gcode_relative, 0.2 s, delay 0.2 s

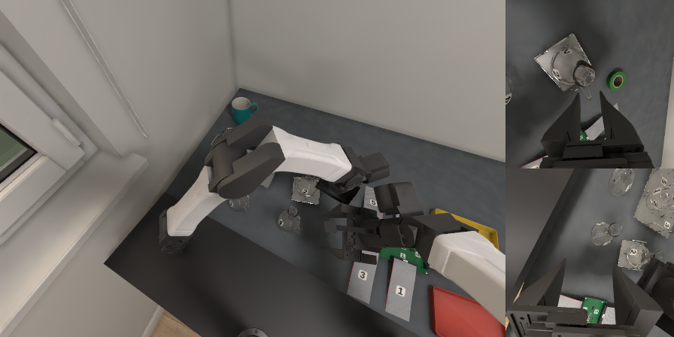R 260 -41 925, 4 43 -90, 91 35 21, 75. L 440 15 870, 43 -2 -90, 90 -12 43, 32. Camera 15 34 1493, 47 26 -84, 49 -87 0

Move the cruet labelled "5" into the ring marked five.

T2 G91 G1 X9.5 Y47.9 Z1.2 A1.2 B0.8 C1.7 S31.5
